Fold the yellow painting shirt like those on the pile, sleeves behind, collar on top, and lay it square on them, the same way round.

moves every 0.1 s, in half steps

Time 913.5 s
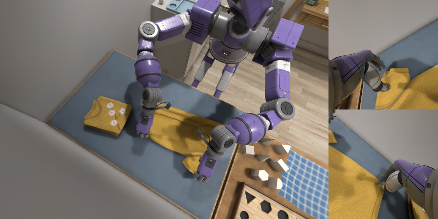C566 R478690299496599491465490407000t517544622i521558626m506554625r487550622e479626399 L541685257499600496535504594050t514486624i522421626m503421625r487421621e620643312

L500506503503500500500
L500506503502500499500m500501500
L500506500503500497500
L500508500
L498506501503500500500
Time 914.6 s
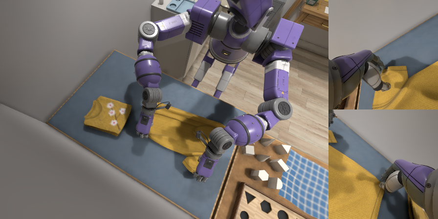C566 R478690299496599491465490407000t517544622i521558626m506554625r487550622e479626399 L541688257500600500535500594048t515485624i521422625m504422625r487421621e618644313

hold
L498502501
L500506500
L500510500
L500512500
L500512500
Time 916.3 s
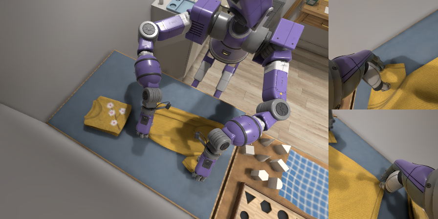C566 R478690299496599491465490407000t517544622i521558626m506554625r487550622e479626399 L540693258500600500535500594048t515485624i521422625m504422625r487421621e618646313

L500508500
L500508500
L500510500i501500500
hold
Lt500499500
Lm500499500
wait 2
Lt500498500
Li500500501
hold
Lm501499501
hold
Lt500496500i500504500m500502500r500503500
Lt500495500i500506500m500505500r500505500
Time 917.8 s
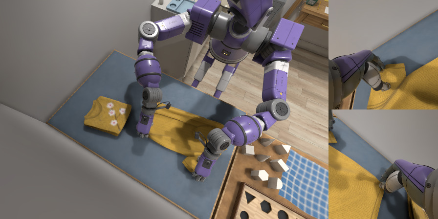C566 R478690299496599491465490407000t517544622i521558626m506554625r487550622e479626399 L540693257500600499535501594047t515484625i521423626m504422626r487422621e618646313

Lt500495500i500506500m500505500
Lt500495500i500507500m500505500r500505500
Lt500495500i500507500m500505500r500505500
Lt500495500i500508500m500505500
L501510502t500495500i500508499m500505500r500504500
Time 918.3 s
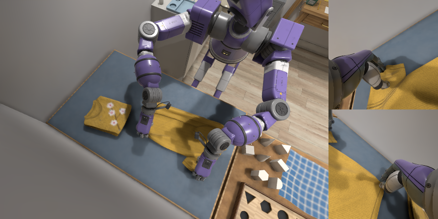C566 R478690299496599491465490407000t517544622i521558626m506554625r487550622e479626399 L540693257500600499535501594036t515480625i521429626m504429625r487429621e618646313

Lt500494500i500509499m500505500r500504500
Lt500494500i500508500m500505500r500504500
Lt501493500i500506500m500505500r500504500
Lt501492500i500507500m500505500r500504500
Lt500493499i500508499m500505500r500504500
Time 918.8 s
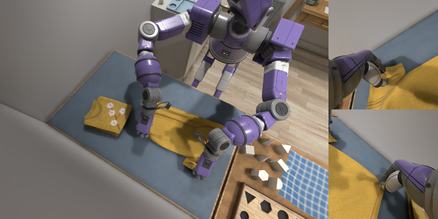C566 R478690299496599491465490407000t517544622i521558626m506554625r487550622e479626399 L540693257500600500535500594021t515473625i521438626m504437625r487435621e618646313

Lt500492499i500508499m500505500r500504500
Lt500492499i500507499m500505500r500504500
L503508500i500506500m500505500r500504500
Lt500494500i500505500m500505500r500505500
Lt500495500i500506499m500505500r500505500
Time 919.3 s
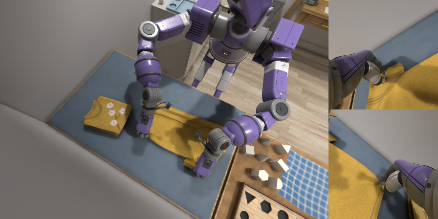C566 R478690299496599491465490407000t517544622i521558626m506554625r487550622e479626399 L540693258500600500535500594003t515465625i521448626m504445626r487442621e618646313

L500510500t500494500m500505500r500505500
Lt500498499m500506499r500505500
Li500502499m500506499r500505500
Lt502478493i499511496m500505497r500506500
L501510502500500500500t504462483i498520491m501509495
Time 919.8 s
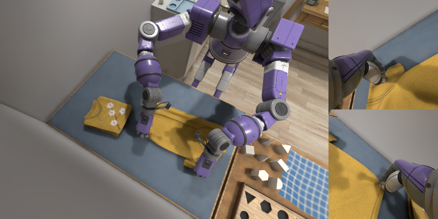C566 R478690299496599491465490407000t517544622i521558626m506554625r487550622e479626399 L540693257500600500535500594001t515466625i521451625m504450626r487450622e617646313

Lt507450471i496527485m501512492
hold
hold
hold
Lt507452471m501513493
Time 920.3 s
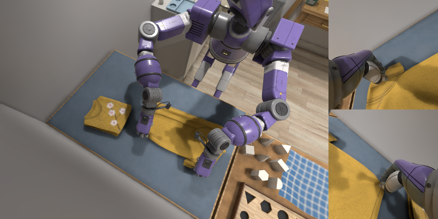C566 R478690299496599491465490407000t517544622i521558626m506554625r487550622e479626399 L540694258500600500535500594000t515463625i522450626m504451625r487453622e618646313

Li496529484
hold
hold
Lm499513492
hold
hold
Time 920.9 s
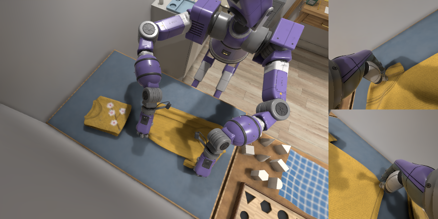C566 R478690299496599491465490407000t517544622i521558626m506554625r487550622e479626399 L540694258500600500535500594000t515463625i521450626m505451625r487453622e618646313

hold
hold
hold
L503510500
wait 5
L502508499
L502504499
R500500500497500500500 L503498500497500500500
R500498500 L503488503
R500496503496500501500 L504478505496500501500
